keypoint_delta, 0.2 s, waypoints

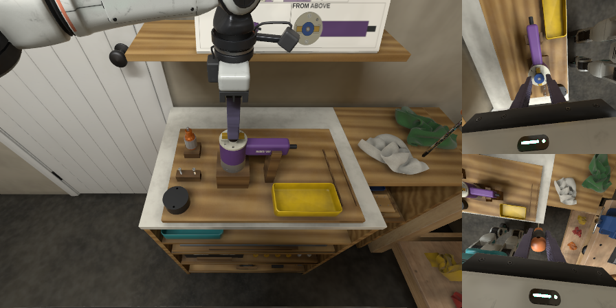R 374 171 258, 0 100 0, 100 0 0, 33. L 5 337 343, 0 100 1, 0 1 -100, 38. Base. Head 0 52. Camera 562, 0 79 62, 100 0 0

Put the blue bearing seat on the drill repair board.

R500500500532500500467500500 L499508500 B500500500 E500499
